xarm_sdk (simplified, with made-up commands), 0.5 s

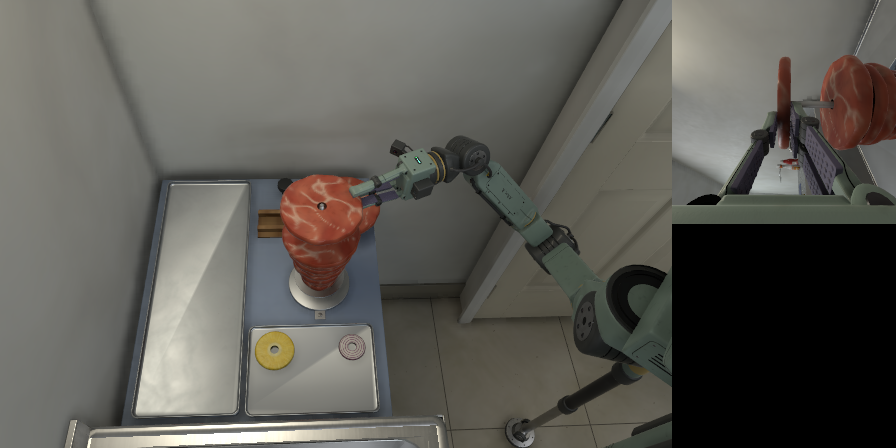R 714 108 301, 38 93 3, 1 3 -100, 15. Base. Camera 388 591 1089, 33 -43 -84, -75 -66 4
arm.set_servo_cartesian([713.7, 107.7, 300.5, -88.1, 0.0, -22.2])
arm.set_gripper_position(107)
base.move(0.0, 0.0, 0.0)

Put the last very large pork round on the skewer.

arm.set_servo_cartesian([713.2, 107.9, 248.1, -87.8, 0.0, -22.2])
arm.set_gripper_position(75)
base.move(-0.1, -0.2, 0.0)
